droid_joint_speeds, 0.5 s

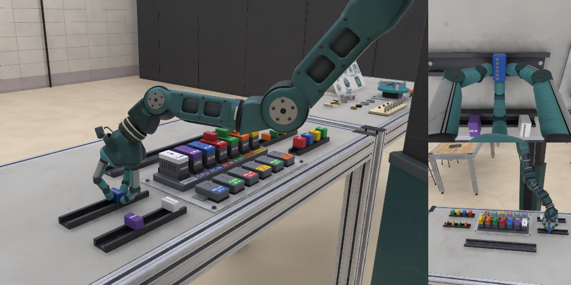R joints -58 29 66 23 -52 133, 356 486 834, 17 12 -98, 8 -99 -11, 22, tips 0 -20 153, 17 10 153, -15 9 152. Torso joints 717. Base. Camera -532 512 1245, 91 -26 -31, -27 -96 2

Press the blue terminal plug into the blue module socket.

[0.00, 0.00, 0.00, 0.00, 0.00, 0.00, 0.84, 0.000, 0.064, -0.039, -0.072, -0.044, -0.060, 0.060, -0.037, -0.052, 0.000, 0.000, 0.000, 0.000]
